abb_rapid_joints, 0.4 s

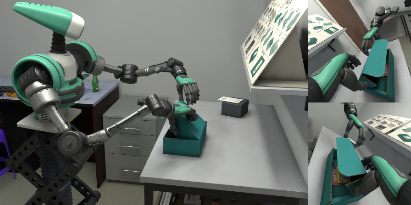R joints 42 21 -15 92 67 -69 -36, 598 -91 118, 24 35 -91, 50 76 42, 79, tips 15 1 124, 21 96 125, 4 93 125, -13 93 122, -27 93 108. L joints 65 40 -48 89 91 -56 -28, 596 77 161, 16 -34 -93, -48 80 -37, 61, tips 15 -10 125, 21 -84 125, 4 -87 125, -13 -83 122, -28 -85 109. Torso joints 256. Base. Camera 721 -1410 636, -17 94 -30, 98 18 -1
T_ROB_R: MoveAbsJ [41.8,21.4,-15.2,91.7,67.3,-69.0,-36.2], vmax, fine, tool0;
T_ROB_R: g_MoveTo 78.9;
T_ROB_R: Set_thumb [14.9,1.0,124.2];
T_ROB_R: Set_index [20.8,96.3,125.2];
T_ROB_R: Set_middle [4.1,93.4,125.5];
T_ROB_R: Set_ring [-12.7,93.3,121.6];
T_ROB_R: Set_little [-27.3,93.3,107.7];
T_ROB_L: MoveAbsJ [65.3,40.1,-47.5,88.6,91.3,-55.7,-27.6], vmax, fine, tool0;
T_ROB_L: g_MoveTo 60.8;
T_ROB_L: Set_thumb [14.8,-9.9,125.0];
T_ROB_L: Set_index [20.7,-84.4,125.4];
T_ROB_L: Set_middle [4.1,-87.0,125.1];
T_ROB_L: Set_ring [-12.6,-83.4,122.0];
T_ROB_L: Set_little [-27.5,-85.4,108.8];
Set_torso [255.9];
Set_base [0.0,0.0,0.0];

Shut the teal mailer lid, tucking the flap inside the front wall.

T_ROB_R: MoveAbsJ [41.8,21.5,-15.2,91.5,67.3,-69.1,-36.5], vmax, fine, tool0;
T_ROB_R: g_MoveTo 63.8;
T_ROB_R: Set_thumb [14.8,2.2,124.3];
T_ROB_R: Set_index [21.7,89.6,126.3];
T_ROB_R: Set_middle [4.1,93.6,125.5];
T_ROB_R: Set_ring [-12.7,92.9,121.6];
T_ROB_R: Set_little [-28.0,94.5,107.1];
T_ROB_L: MoveAbsJ [74.5,41.6,-54.3,101.1,69.4,-64.8,14.1], vmax, fine, tool0;
T_ROB_L: g_MoveTo 52.4;
T_ROB_L: Set_thumb [15.0,-12.5,124.0];
T_ROB_L: Set_index [20.7,-80.1,125.5];
T_ROB_L: Set_middle [4.1,-81.1,125.1];
T_ROB_L: Set_ring [-12.6,-80.9,122.0];
T_ROB_L: Set_little [-27.6,-84.1,108.8];
Set_base [-0.1,-0.1,0.0];
